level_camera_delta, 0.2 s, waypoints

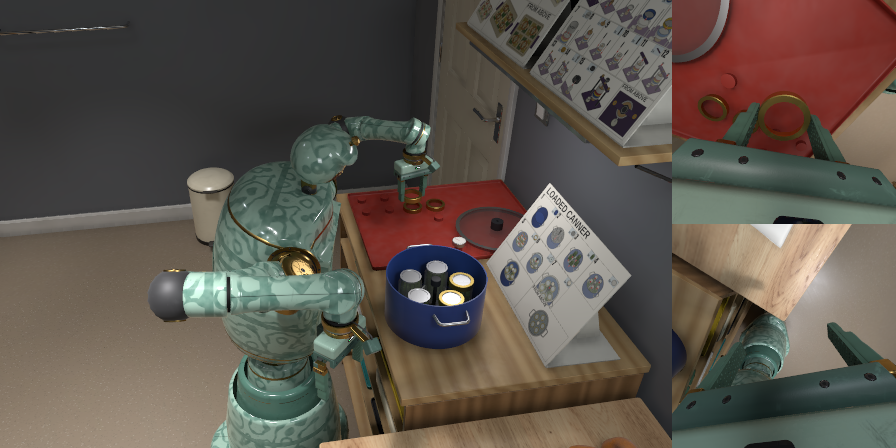R -3 905 853, 0 100 0, -57 0 -82, 110. L 223 967 1655, 0 100 1, -91 1 -42, 63. Base. Camera 1100, -1 54 84, 100 1 0

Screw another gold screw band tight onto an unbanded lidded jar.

R500500500500500500500 L497488438499476501490 B500500500
